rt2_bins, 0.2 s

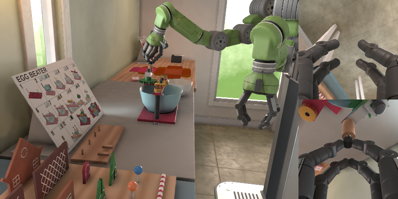R 650 -9 1060, 31 -26 -91, 71 70 4, 10, tips 18 -13 146, 18 13 146, -18 6 146, -18 -5 146. L 243 555 984, 0 0 -100, -91 41 0, 29, tips 19 22 147, 18 -22 147, -18 -22 147, -18 22 146. Base. Camera 450 1303 1269, 14 -94 -31, -99 -16 3

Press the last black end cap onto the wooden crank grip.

0 125 128 138 128 128 128 255 128 128 128 128 128 128 128 128 128 128 128 128 128 128 128 128 128 128 197 128 128 128 128 128 128 128 128 128 128 128 128 128 128 128
